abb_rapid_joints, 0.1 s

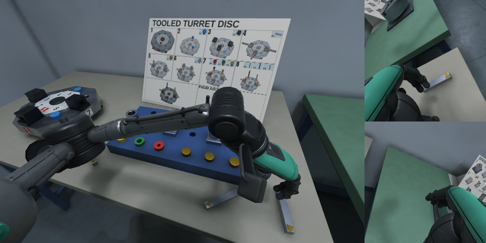R joints 140 87 -80 118 85 -112 48, 372 -401 307, 0 1 -100, 90 -43 0, 96, tips 15 -12 123, 21 106 124, 4 106 125, -13 107 122, -28 104 102. L joints 75 28 -68 122 71 -74 10, 352 -80 43, -1 1 -100, -20 98 1, 52, tips 15 -14 124, 23 -80 126, 7 -81 126, -10 -40 66, -22 -39 59. Torso joints 216. Base. Head 17 32. Camera 155 26 380, 72 25 -65, 29 -96 -5
T_ROB_R: MoveAbsJ [139.9,87.2,-79.8,117.7,84.9,-111.9,48.2], vmax, fine, tool0;
T_ROB_R: g_MoveTo 96.0;
T_ROB_R: Set_thumb [14.9,-12.0,123.1];
T_ROB_R: Set_index [21.1,105.6,124.2];
T_ROB_R: Set_middle [4.0,106.3,125.3];
T_ROB_R: Set_ring [-12.5,106.7,121.6];
T_ROB_R: Set_little [-28.1,104.4,102.2];
T_ROB_L: MoveAbsJ [74.7,27.8,-67.8,122.3,70.7,-73.7,9.6], vmax, fine, tool0;
T_ROB_L: g_MoveTo 51.7;
T_ROB_L: Set_thumb [15.2,-13.8,124.4];
T_ROB_L: Set_index [23.4,-80.3,125.8];
T_ROB_L: Set_middle [6.5,-80.7,125.7];
T_ROB_L: Set_ring [-10.0,-40.4,65.9];
T_ROB_L: Set_little [-21.7,-39.5,59.1];
Set_torso [216.1];
Set_base [0.0,0.0,0.0];
Set_head [17.2,31.8];

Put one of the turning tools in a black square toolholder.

T_ROB_R: MoveAbsJ [139.9,87.2,-79.8,117.7,85.0,-111.9,48.3], vmax, fine, tool0;
T_ROB_L: MoveAbsJ [74.2,17.9,-71.9,115.3,67.8,-71.4,6.9], vmax, fine, tool0;
T_ROB_L: g_MoveTo 51.8;
T_ROB_L: Set_thumb [15.4,-13.4,124.4];
T_ROB_L: Set_index [23.6,-80.5,125.7];
T_ROB_L: Set_middle [6.5,-80.5,125.7];
T_ROB_L: Set_ring [-10.1,-39.9,65.3];
T_ROB_L: Set_little [-21.6,-39.5,58.7];
Set_base [0.0,-0.1,0.0];
